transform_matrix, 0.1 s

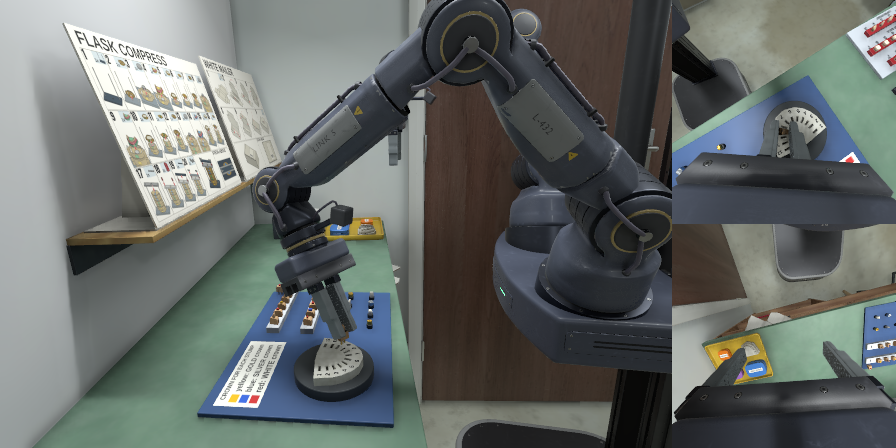R 411 -204 258, 0 0 -100, 0 100 0, 110. L 444 325 74, -43 25 -87, 50 87 0, 14. Camera 325 804 368, 24 -93 -27, -97 -23 -5
right matrix: -1.000 0.000 -0.002 0.411 0.000 1.000 0.000 -0.204 0.002 0.000 -1.000 0.258; gripper: 0.110
left matrix: -0.751 0.498 -0.434 0.444 0.432 0.867 0.248 0.325 0.500 -0.001 -0.866 0.074; gripper: 0.014

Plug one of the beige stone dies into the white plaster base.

right matrix: -1.000 0.000 -0.002 0.410 0.000 1.000 0.000 -0.204 0.002 0.000 -1.000 0.259
left matrix: -0.752 0.496 -0.433 0.444 0.431 0.868 0.247 0.324 0.499 -0.001 -0.867 0.067; gripper: 0.000
